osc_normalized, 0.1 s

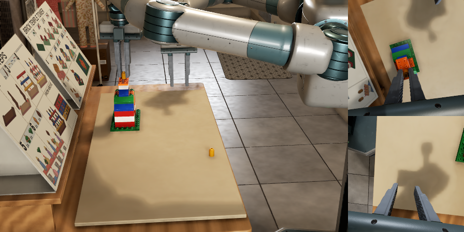R 534 -243 83, 0 0 -100, 98 19 0, 43. L 687 -34 187, 0 0 -100, -100 -4 0, 14. Base. Camera 289 1445 711, 14 -90 -41, -99 -15 -2

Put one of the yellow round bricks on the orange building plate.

[0.000, 0.000, 0.000, 0.000, 0.000, 0.000, 0.32, -0.011, 0.025, -0.005, 0.000, 0.000, 0.000, 1.00, 0.000, 0.000, 0.000]
